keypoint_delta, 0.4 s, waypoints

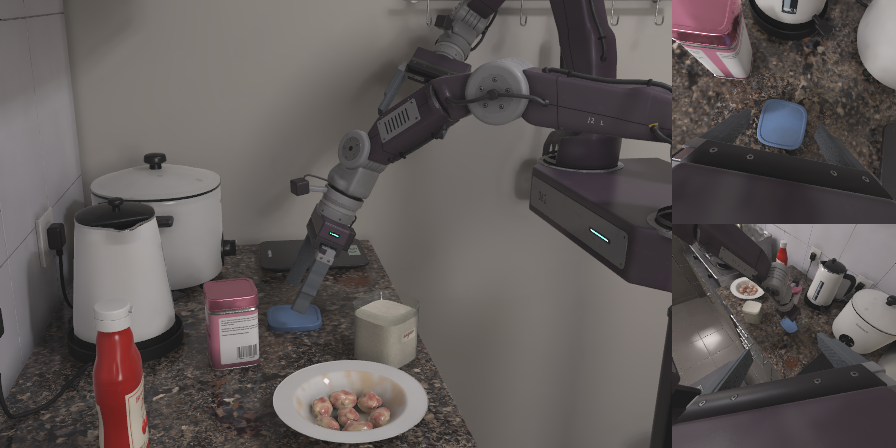R 143 226 1357, -46 67 -59, -88 -28 38, 110. L -65 485 1154, -43 90 -6, -13 0 99, 110. Camera 539, 0 30 95, 100 0 0

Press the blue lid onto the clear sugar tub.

R500500500499499501499499501 L500504502501500496499500505
